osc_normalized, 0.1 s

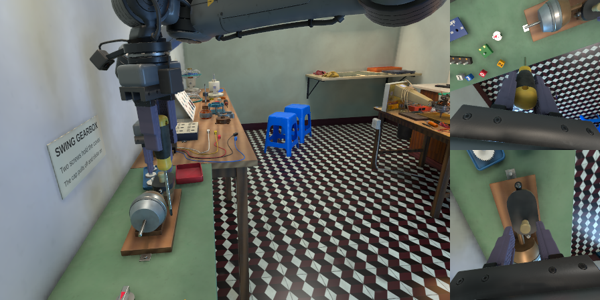R 297 48 126, 0 0 -100, -100 -6 0, 38. L 230 266 270, -1 0 -100, -46 -89 0, 30. Base. Camera 120 704 409, 1 -94 -35, -100 1 -4

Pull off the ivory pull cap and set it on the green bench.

[-0.002, -0.002, -0.047, 0.000, 0.000, 0.000, 0.19, 0.000, 0.000, 0.000, 0.000, 0.000, 0.000, 0.99, 0.000, 0.000, 0.000]
